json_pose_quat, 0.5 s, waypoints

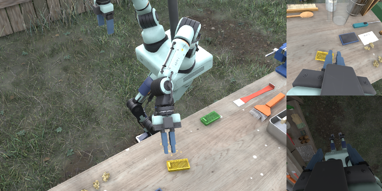R 297 17 245, 0 0 -100, 0 -100 0, 80. L 402 655 97, 31 67 -67, 90 -43 0, 15. Camera 838 1157 967, -40 -61 -68, -83 55 -1
{"right": {"position": [0.297, 0.017, 0.245], "rotation": [0.000, -1.000, 0.000, 0.000], "gripper": 0.080}, "left": {"position": [0.402, 0.655, 0.097], "rotation": [0.217, -0.772, -0.490, -0.342], "gripper": 0.015}}

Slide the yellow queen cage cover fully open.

{"right": {"gripper": 0.052}, "left": {"position": [0.408, 0.665, 0.035]}}
